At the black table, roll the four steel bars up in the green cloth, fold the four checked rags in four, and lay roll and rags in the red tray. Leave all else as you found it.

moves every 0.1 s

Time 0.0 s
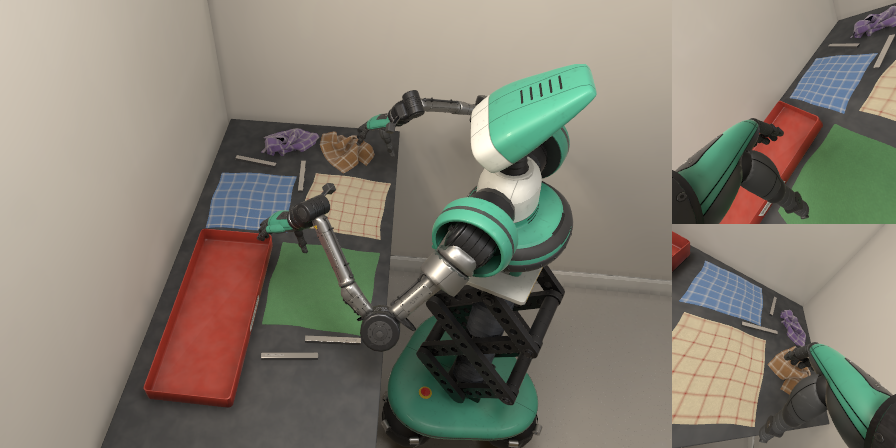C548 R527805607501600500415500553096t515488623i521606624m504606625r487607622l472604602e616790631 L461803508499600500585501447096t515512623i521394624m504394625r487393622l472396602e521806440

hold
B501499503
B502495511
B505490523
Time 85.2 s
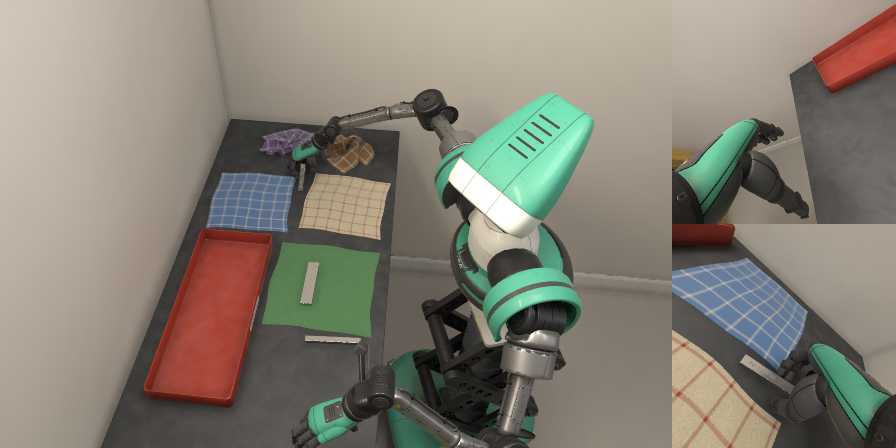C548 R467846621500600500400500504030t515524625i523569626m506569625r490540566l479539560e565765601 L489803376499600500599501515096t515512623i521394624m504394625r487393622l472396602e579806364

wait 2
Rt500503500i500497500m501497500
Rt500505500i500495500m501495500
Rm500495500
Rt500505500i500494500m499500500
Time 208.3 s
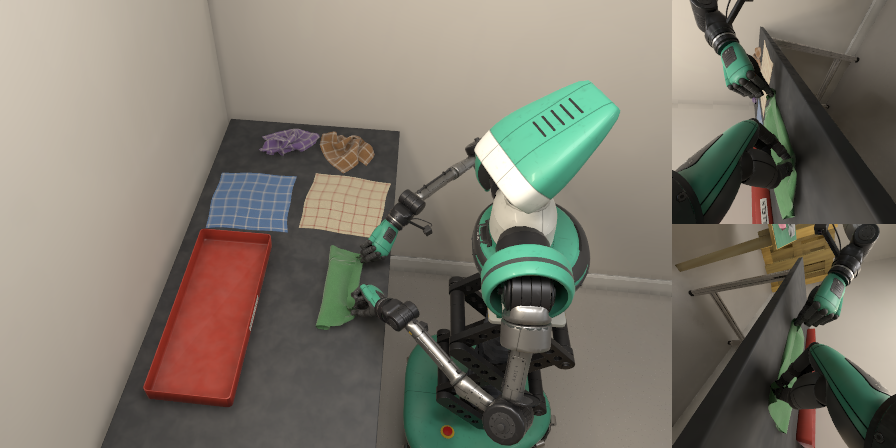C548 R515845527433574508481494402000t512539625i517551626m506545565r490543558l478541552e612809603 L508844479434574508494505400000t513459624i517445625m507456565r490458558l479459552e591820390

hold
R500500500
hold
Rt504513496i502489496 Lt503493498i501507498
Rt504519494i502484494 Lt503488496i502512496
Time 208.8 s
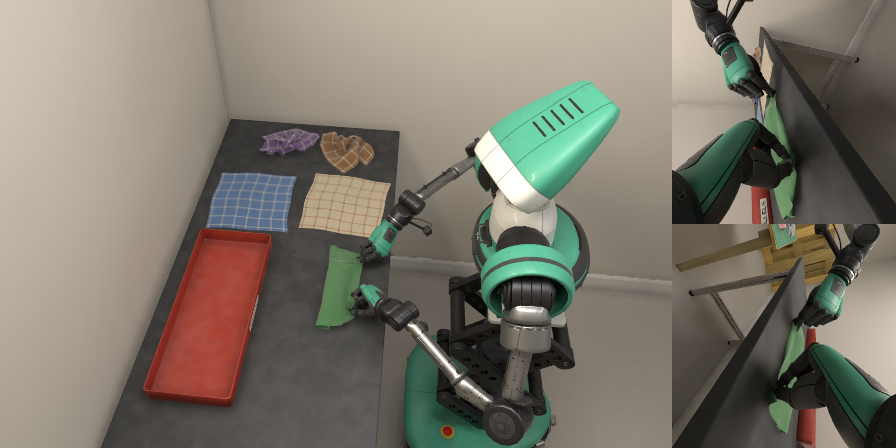C548 R515846527433574508481494402000t512539625i518551626m506545565r490543558l478541552e612809603 L508844479434574508494505400000t513459624i517445625m507456565r490458558l479459552e591820390

Rt504521493i502482492 Lt503486495i502514495m500500499r500499499
R501500501t503515495i500487495m500499502r500499501l501499501 L500500499t503490496i501510496m500500501r500500501l500501501
R501500502t502507497i498493497m500499505r500498503l500499502 Lt502498499i500502499m499499504r500502503l500501504
Rt502496499i497505499m500499508r500497505l500499504 L501500498t502505500i499496500m499500505r500502507l501502506
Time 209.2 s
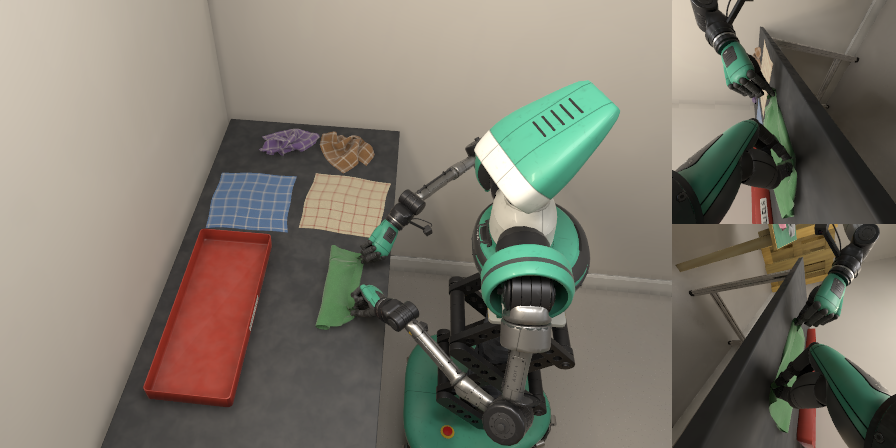C548 R515846527433574508481494402000t513540625i520552626m506544567r490541559l479540553e612808603 L508844479434574508494505400000t513460624i516446625m507455567r490459559l478460554e591820390

R500500502t502501499i497502500m500500506r500499506 L501500498t502505501r500500504l500501505
R501500502t503495499i497507499m500500504r500500505 L500500497t501509501i499492500m500500502r500499503l500501503
R501499502t501497500i498504500l500500502 Lt500505501i499496501m500500502r500500502
R501499502t500492500i498508500 L500499498t500505500i499495500m500500502
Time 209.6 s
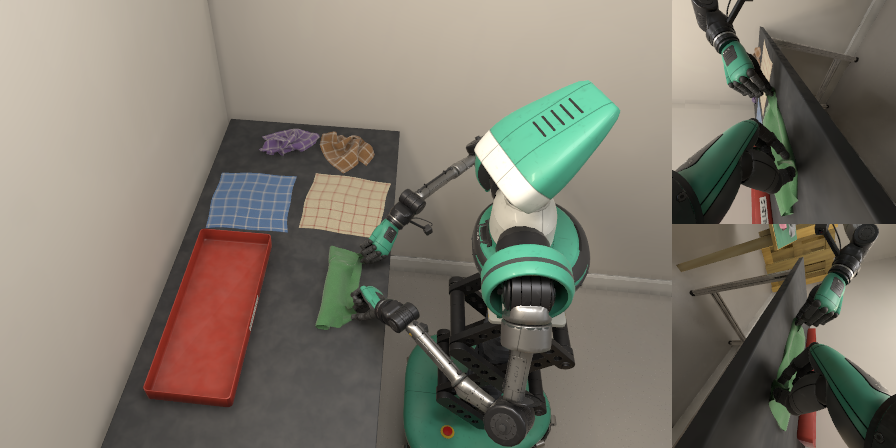C548 R516846528433574508481494402000t515536624i516557625m506543574r490540565l478540557e613807604 L508844478434574508494505400005t515468625i515439625m506455571r490459565l478461559e591820389

Rt500497500i500503500l500500502 L501499498m500500502
R501500502t500493500i500507500 Lt500504500i500495500r500500501
R501500502t500498500i500502500 L500500498t500502500i500497500m500501501
R501499502t500493500i499507500l501499501 L500499498t500505500i500495500m500501501
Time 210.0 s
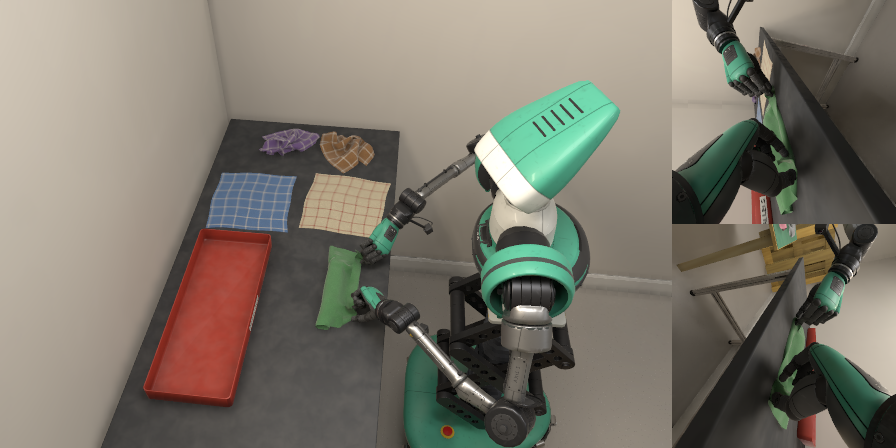C548 R516846529433574508481494402009t515530624i516564625m506543574r490540566l478540559e613807604 L508844478434574508494505400011t515471624i515435625m506455573r490460566l479461559e592819388

R501498502500500499500t500497500i499503500 L500498497t500502500i499498500
R502495502t500493500i500507500 L502495497500500499500t500505500i499495500
R503492502500500498500t500498500i500502500 L502492497t501502500i500497500
R503488503500500497500t500494500i500506500 L503488497500500497500t500506500i500494500
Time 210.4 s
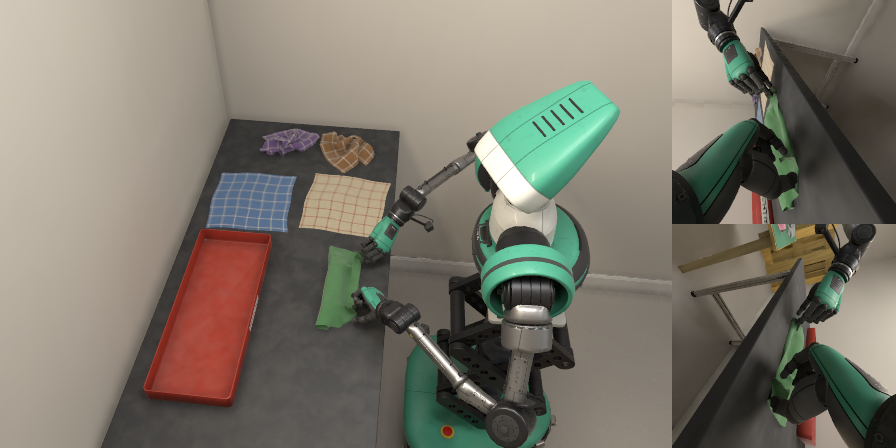C548 R517844529434575508481494402017t515525624i515569625m506543574r490540566l479539560e613805606 L508843477434575508494505400016t515475624i515431625m506456574r490460566l479461559e591818387

R502485503500500496500t500498500i500502500 L501485497500500496500t500502500i500498500
R499482504499500494500t500494500i500506500 L498482497499500493500t500506500i500494500
R496481503499500491500t500498500i500502500 L495480498499500491500t500503500i500498500e479500504
R492478504499500489500t500493500i500506500 L491478499499500489500t500507500i500494500
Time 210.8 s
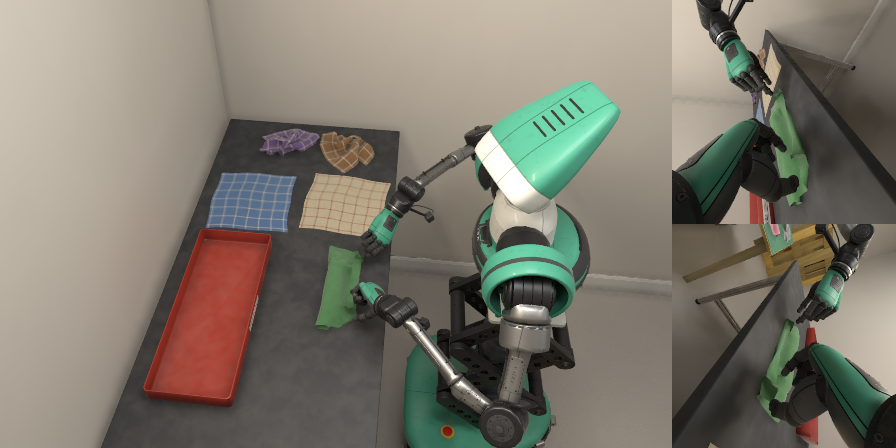C548 R517837531441580508480495402025t515519624i515574625m506543574r490540566l479539560e609801608 L508836475441580507495505400025t515481624i515425625m506456574r490460566l479461559e586817387

R490478503498500488500t500498500i500502500 L489478499499500488500t500502500i500498500
R490479503498500488500t500494500i500506500 L489478499498500488500t500505500i500495500
R491482502499500489500t500498500i500502500 L491482499498500490500t500502500i500498500
R494486502499500492500t500496500i500504500 L494486500499500492500t500504500i500496500
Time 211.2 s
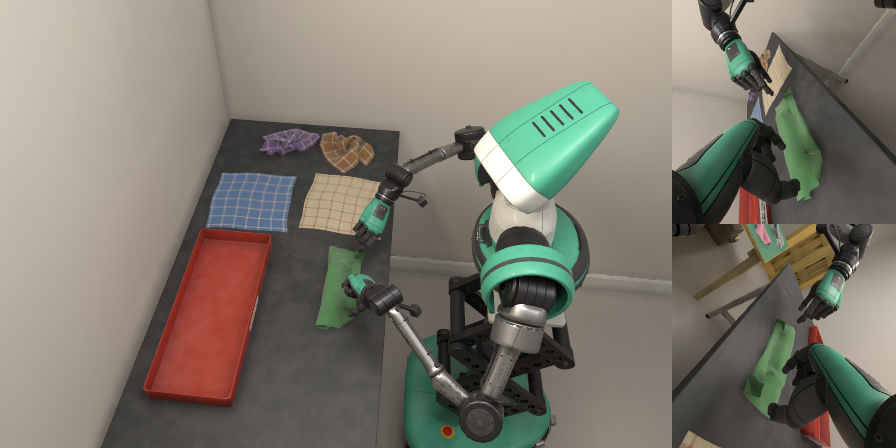C548 R514830532454589506480496402032t515514624i515580625m506543574r490540566l479539560e600801607 L505828475454589505495504400032t515485624i515421625m506456574r490460566l479461559e574816390

R496491501 L496491500500500495500
R499496501500500498500
hold
hold
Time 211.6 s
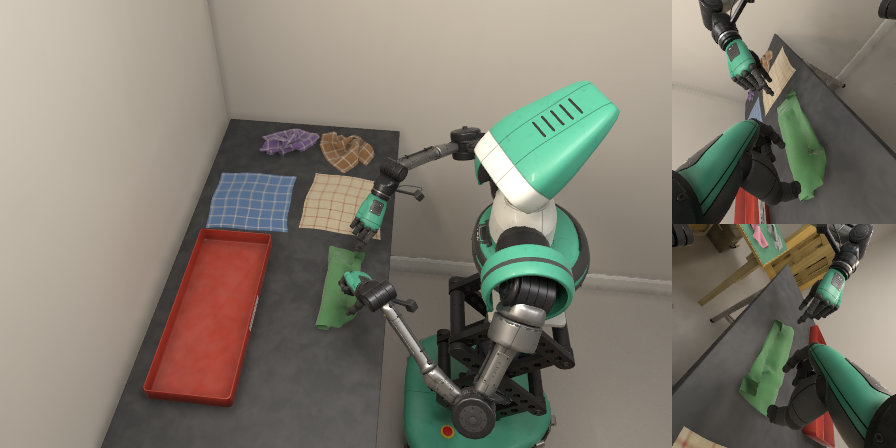C548 R513827532458591505480497402035t515512624i515582625m506543574r490540566l479539560e597801606 L504826475458591505496504400036t515488624i515418625m506456574r490460566l479461559e571815391

hold
R499500500499501499500 L499500500500499499500
R498500499498503499500 L499500501501497498500
R496499498497505497500 L497500502502495496500
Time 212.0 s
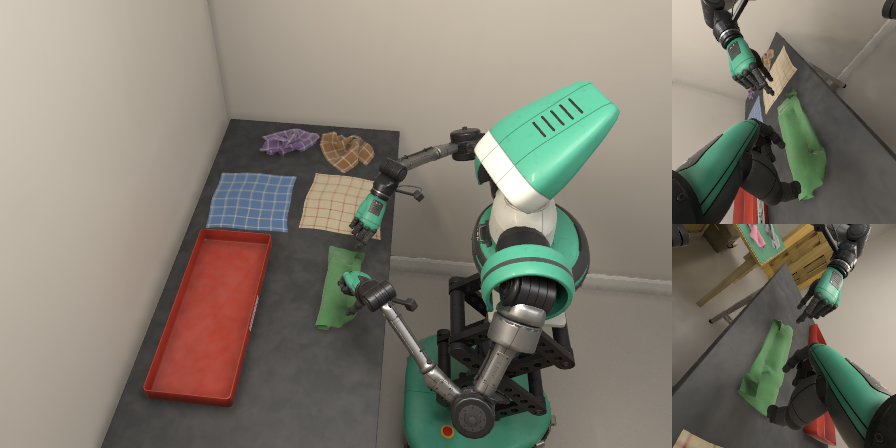C548 R512828532459591505477495403036t515512624i515582625m506543574r490540566l479539560e597802606 L504826475459591505498505400036t515488624i515418625m506456574r490460566l479461559e571815392

R495499498495508496500t501499500i500501500 L496499503504492495500t501501500i500499500
R493499497493511495500t500499500 L494499504505489493500
R492500497492513494500t500498500 L493499504506486492500t500502500i500499500
R491499496492514492500i500501500 L493499504506485491500
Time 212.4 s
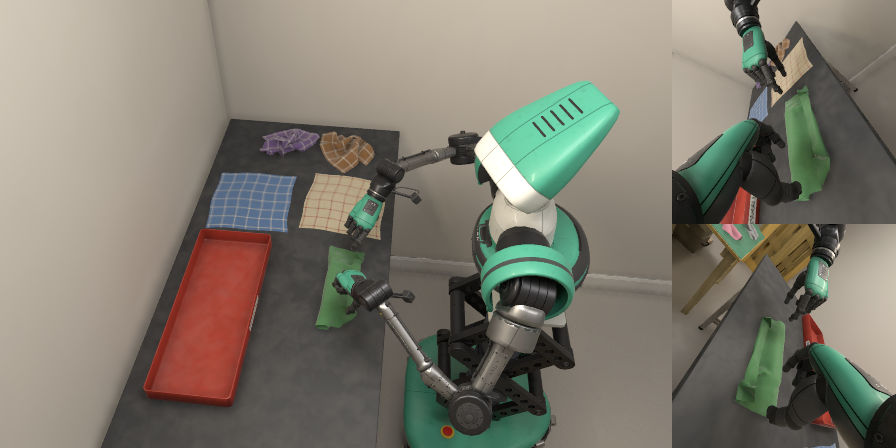C548 R510828531467594502462488408037t515511624i515582625m506543574r490540566l479539560e596804604 L502826477468595506515511402037t515489624i515417625m506456574r490460566l479461559e570817394

R491499496491515492500 L493499505507485491500i500499500
R491499495491516492500 L492500505507485490500
R491499496491516493500t500499500i500501500 L492500505507485490500t500501500i500499500
R490499496491515493500 L492499504507485491500
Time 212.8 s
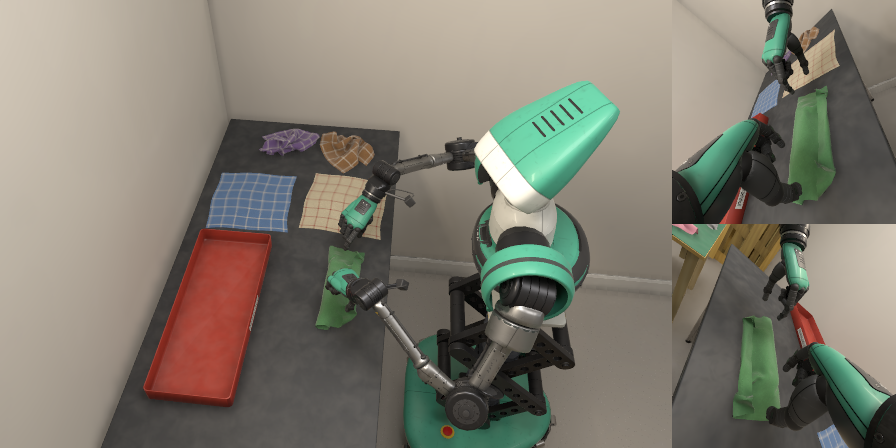C548 R507827529478597496442483421039t515510624i515583625m506543574r490540566l479539560e593808600 L499826479480597510536517408039t515490624i515416625m506456574r490460566l479461559e569820399

R491500497491515493500t500499500i500501500 L492499504507484491500t500501500i500499500
R491499496491515492500 L493500504507484491500
R491499496491515492500t500499500i500501500 L493500504506485490500t500501500i500499500
R491499496491515493500 L493500504506485490500e500508515
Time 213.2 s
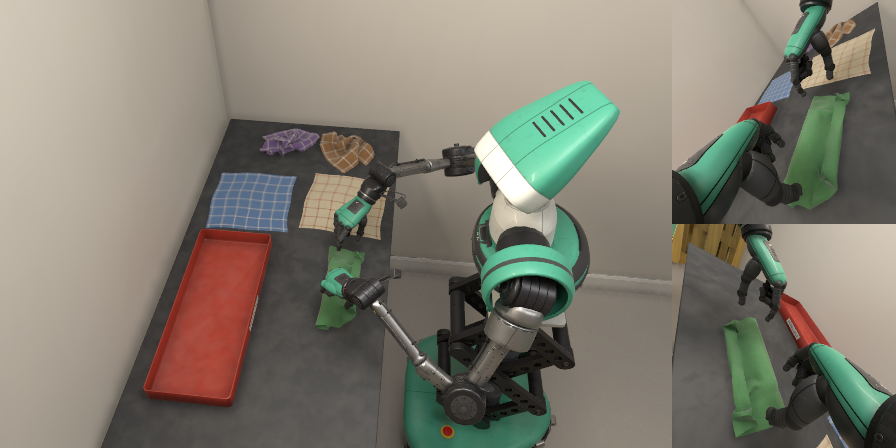C548 R503827527487598487425481437040t515509624i515584625m506543574r490540566l479539560e591811597 L496826480490598516557518420040t515491625i515416625m506456574r490460566l479461559e569822403

R491500497491515493500t500499500i500501500 L492499504507485491500t500501500i500499500
R491500497491515492500i500501500 L493500505507485491500i500499500
R491500496491515492500t500499500i500501500 L493500504506485491500t500501500i500499500
R491500496492516493500i500501500 L493501504506484490500
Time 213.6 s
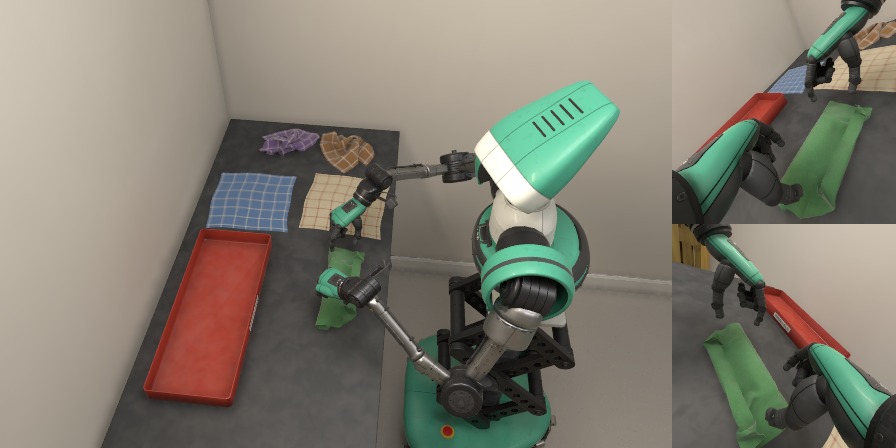C548 R500827525493597477412483456041t515508624i515585625m506543574r490540566l479539560e589814593 L494826482499597524575517436041t515492625i515415625m506456574r490460566l479461559e569825409

R492501496492516493500t500499500i500501500 L493501505506484491500t500501500i500499500
R492503495492516493500 L494503506506484492500
R493505494493516493500t500499500i500501500 L495505507505484492500t500501500i500499500
R493507492494516494500 L495508508504483492500
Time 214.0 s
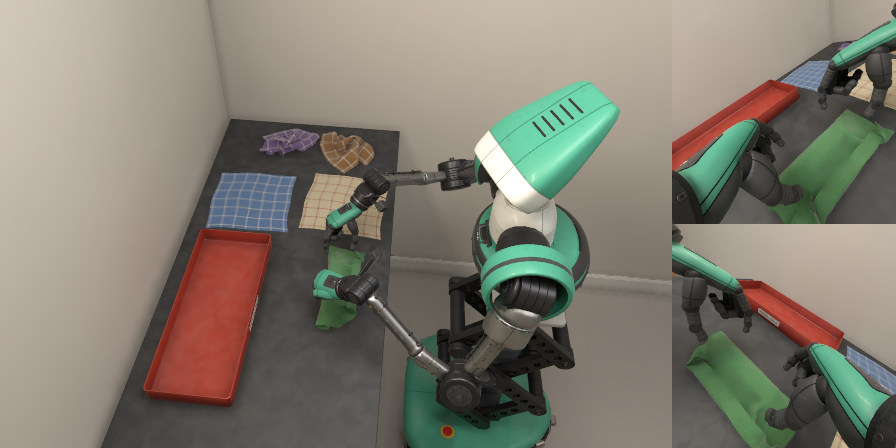C548 R497829523496595468403489479043t515507624i515586625m506543574r490540566l479539560e588818588 L491828485505595532589511455043t515493625i515414625m506456574r490460566l479461559e569827414

R494508491494517494500 L496508509504483493500i500499500
R494509491495517494500 L496509509504483494500
R495509492495516495500 L497509509503484494500
R495508493496514496500 L497508508502486494500
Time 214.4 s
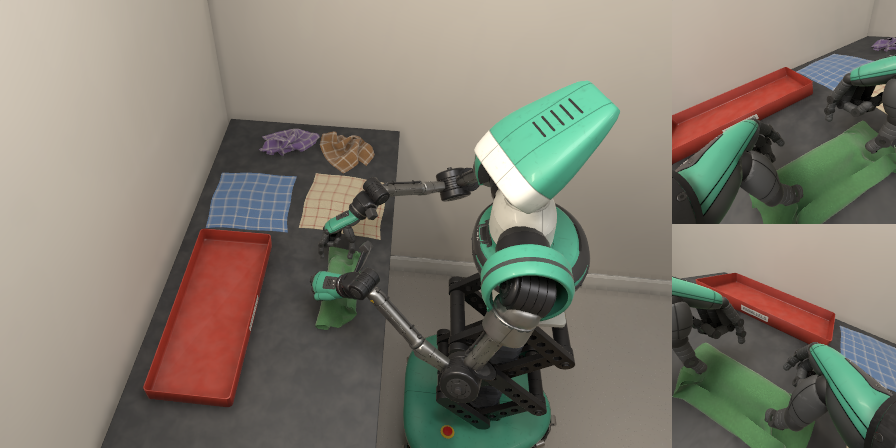C548 R494833519496592462400496502043t515507624i515587625m506543574r490540566l479539560e587822581 L490831489505592538597504477043t515493625i515413625m506456574r490460566l479461559e571830420

R496507494497511496500t500499500 L498507506502489495500t500501500
R497504495498508497500i500501500 L498505504501492497500
R498502497499505498500 L499503503501495498500
hold
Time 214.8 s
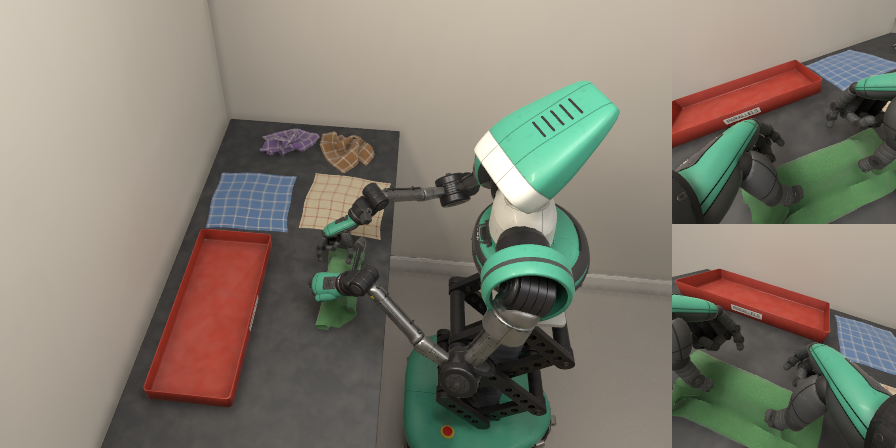C548 R493834517495591460401500512044t516506624i515587625m506543574r490540566l479539560e586824577 L489833491505591541599500487044t515494625i515413625m506456574r490460566l479461559e572831424

R500501500
hold
hold
hold
R500501500 L501502500
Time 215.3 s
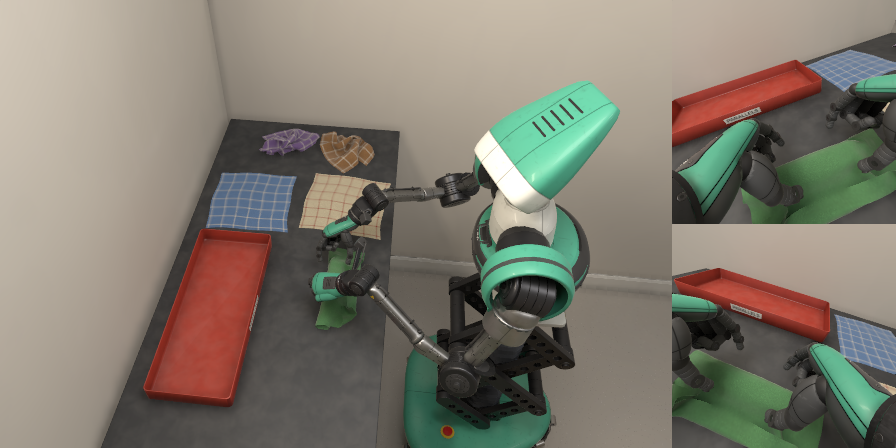C548 R493835517495591460401500512044t516506624i515587625m506543574r490540566l479539560e586824577 L489833491505591541599500487044t515494625i515413625m506456574r490460566l479461559e572831424

R500503500t500501500i500499500 L501504500t500501500
R501507500t499500500 L501508500t499500500
R501511499 L501510500
R501513499 L501513500
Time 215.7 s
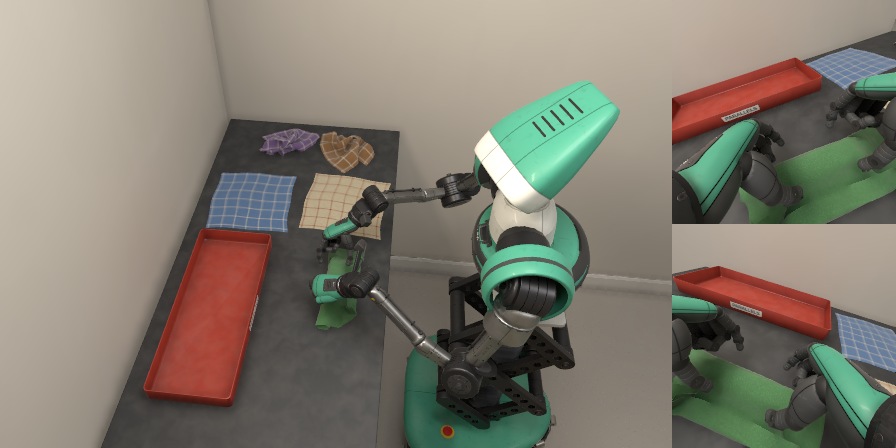C548 R493837517495591460401500512044t515507624i515587625m506543574r490540566l479539560e587824577 L489836491505591540599500487044t515494625i515413625m506456574r490460566l479461559e573831424

R501513499i500499500 L501513500t500499500
R501513500i499500500 L501514501t500497500i500505500r500500499
R500513500i500501500 L502513501t500499500i500501500r499500500
R500513499i500501500 L502513501i500499500
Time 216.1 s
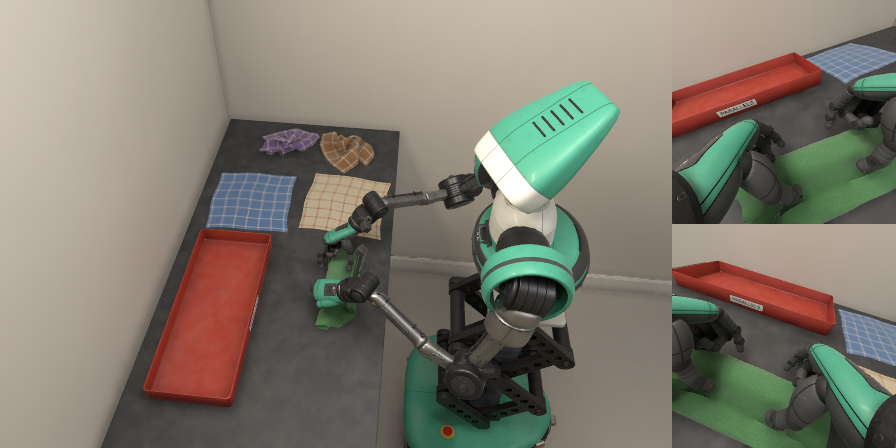C548 R494843517495591460401500512044t515506624i515587625m506543574r490540566l479539560e589825577 L490841491505591540599500487041t515492625i515416625m506456574r490460566l479461559e576832424

R500512499 L501512500i500498500
R501509499t500504500i500495500m500500499r500500499l500500499 L500509500
R500506500t500501500i500499500m499500500r499500500l499500500 L500506499r501500500
R500503500m499500500r500500501l500500501
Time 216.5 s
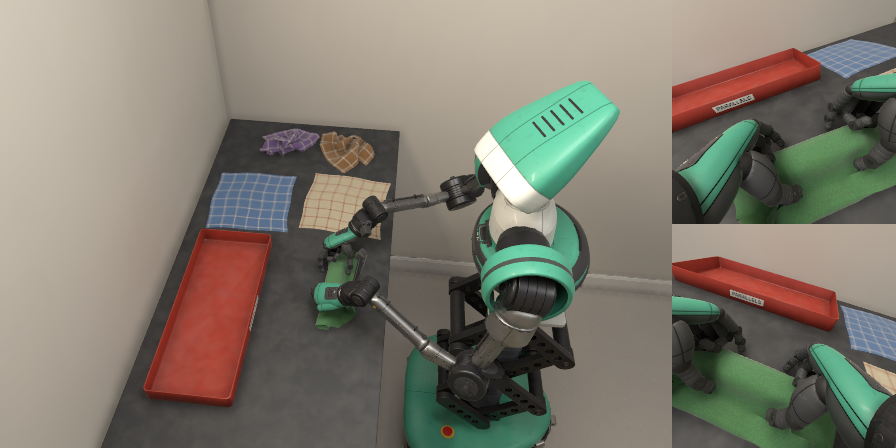C548 R494846517495591460401500512041t515508624i515584625m506543574r490540566l479539559e591826576 L490845491505591541599500487043t515493625i515414625m506456574r490460566l478461559e577833423

Rm500500501r500500501l500500501
Rm501500500l501500500
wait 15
Lt500501500i500501500
Rt500502500i500497500r500500499 Lt500499500i500502500
Rt501507500i501493500m500500498r500500498l500500498 Lt500494500i500507500m500500499r500500499
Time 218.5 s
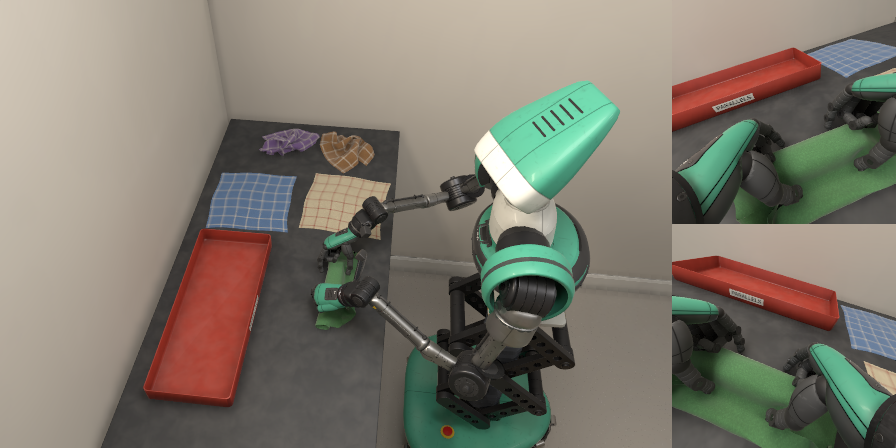C548 R494847517495591460401500512042t515508624i515585625m507543574r490540566l479539560e591826576 L490845491505591540599500487042t515493625i515415625m506456574r490460566l479461559e577833423

Rt500502500i500498500m499500500r500500499l500500499 Lt500499500i500501500m500501500r499500500
Ri500499500m500500501r500500501l500500501 Lt500497500i500505500
Rt500499500i500501500m500500501r500500501l500500501 Lt501492499i501509499m500500497r500500498l500499498
Rt500499500 Lt500501500i500501500m500499500r500500501l501500500
